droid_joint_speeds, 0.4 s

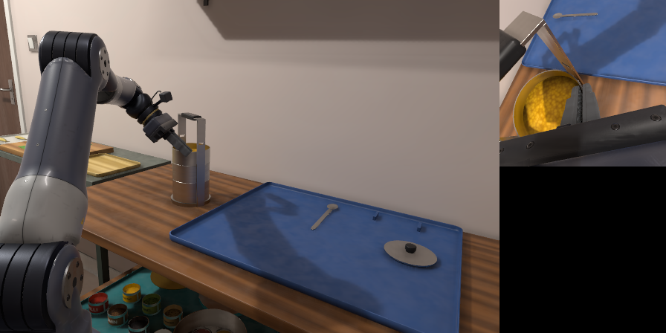R joints -36 43 55 -47 91 104, 585 184 168, 34 -66 -67, -90 -44 -2, 4. Torso joints 376. Base. Camera -133 -445 401, 83 49 -28, 52 -85 5

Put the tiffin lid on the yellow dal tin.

[0.00, 0.00, 0.00, 0.00, 0.00, 0.00, 0.80, 0.000, 0.000, 0.000, 0.000]
